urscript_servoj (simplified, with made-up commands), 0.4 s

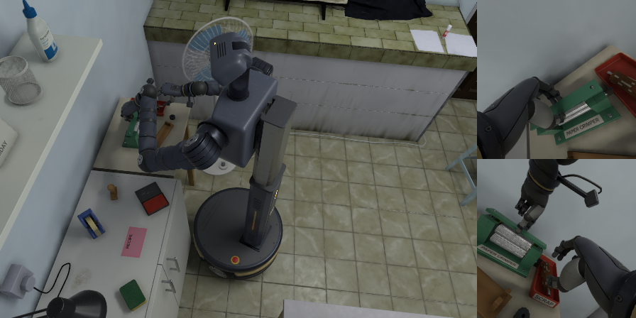R joints 8 38 -33 120 0 -37 38, 531 -127 115, 53 22 -82, 76 30 58, 40, tips 15 19 124, 24 74 125, 7 75 125, -10 40 66, -21 39 59. L joints 46 5 -55 88 3 -103 71, 581 23 108, 0 3 -100, -92 -40 -1, 23, tips 15 -27 124, 24 -65 126, 6 -65 125, -10 -42 59, -22 -41 54. Torso joints 727. Base. Camera -339 827 1418, 23 -52 -82, -89 -46 4
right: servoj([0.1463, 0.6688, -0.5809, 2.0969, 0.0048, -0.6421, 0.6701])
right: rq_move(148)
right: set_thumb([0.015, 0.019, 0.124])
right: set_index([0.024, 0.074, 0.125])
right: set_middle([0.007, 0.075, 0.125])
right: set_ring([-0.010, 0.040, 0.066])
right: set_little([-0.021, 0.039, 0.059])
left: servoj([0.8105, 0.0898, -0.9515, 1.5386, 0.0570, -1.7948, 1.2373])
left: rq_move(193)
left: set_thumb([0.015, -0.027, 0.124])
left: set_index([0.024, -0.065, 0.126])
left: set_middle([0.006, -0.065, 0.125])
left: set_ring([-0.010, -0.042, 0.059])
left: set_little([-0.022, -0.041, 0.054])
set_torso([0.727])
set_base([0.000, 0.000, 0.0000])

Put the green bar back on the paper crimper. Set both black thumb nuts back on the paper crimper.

right: servoj([0.1459, 0.6683, -0.5810, 2.0957, 0.0042, -0.6410, 0.6701])
right: rq_move(147)
right: set_thumb([0.015, 0.018, 0.124])
left: servoj([0.8120, 0.0942, -0.9628, 1.5100, 0.0851, -1.7688, 1.2450])
left: rq_move(230)
left: set_thumb([0.015, -0.028, 0.124])
